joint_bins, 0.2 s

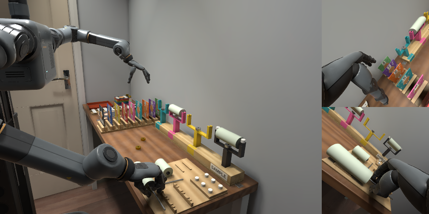R joints -22 68 -22 97 -1 1 57, 465 -438 27, 28 3 -96, 93 24 28, 16, tips 17 31 123, 25 63 125, 6 63 125, -13 40 66. L joints 61 94 -68 106 -99 44 -152, 560 290 253, 0 0 -100, -99 12 0, 96, tips 17 13 122, 29 -106 123, 6 -107 125, -18 -107 121. Torso joints 736. Base. Camera 325 -980 476, 28 92 -29, 96 -28 2

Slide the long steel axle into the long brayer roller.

136 139 118 124 135 130 133 43 128 128 128 128 128 128 128 128 128 128 128 128 128 128 128 128 128 128 128 255 128 128 128 128 128 128 128 128 128 128 128 128 128 128 128 128
